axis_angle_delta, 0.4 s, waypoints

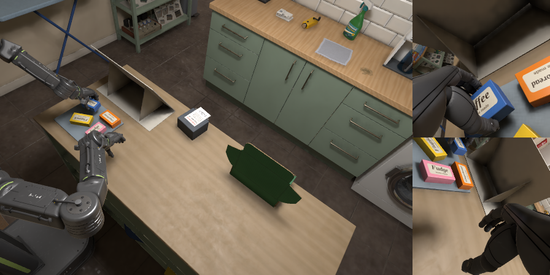R 479 -261 966, 9 -14 -99, 85 53 0, 58, tips 13 4 105, 17 75 105, 4 75 105, -11 75 102, -23 77 91. L 603 56 907, 0 0 -100, -97 -22 0, 45, tips 13 -8 105, 18 -66 105, 3 -66 105, -10 -66 102, -23 -65 92. Base. Camera 168 -845 1918, 52 28 -81, 60 -79 12

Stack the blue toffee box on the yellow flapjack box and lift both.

right position: -0.1 -0.1 0.1; rotation: -0.46 0.84 0.30 0.5; gripper: 5.9; thumb: 0.0 0.1 0.0; index: 0.0 0.0 0.0; middle: 0.0 0.0 0.0; little: 0.0 -0.1 0.0
left position: -7.8 -1.4 1.1; rotation: 0.01 0.02 1.00 18.0; gripper: 3.1; thumb: -0.1 -2.0 -0.3; index: 0.0 1.0 -0.2; middle: 0.0 0.6 -0.1; ring: 0.0 0.3 -0.1; little: 0.0 0.2 0.0
base: 0.0 0.0 0.0
